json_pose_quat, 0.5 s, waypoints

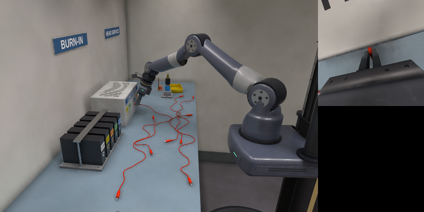R 607 -440 61, 38 -4 -92, -10 -99 0, 11. Camera 446 864 557, 3 -93 -37, -100 -3 1
{"arm": {"position": [0.607, -0.440, 0.061], "rotation": [0.011, 0.980, -0.049, 0.194], "gripper": 0.011}}

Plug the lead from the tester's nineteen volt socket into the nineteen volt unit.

{"arm": {"position": [0.600, -0.439, 0.065], "rotation": [0.008, 0.980, -0.041, 0.193], "gripper": 0.025}}
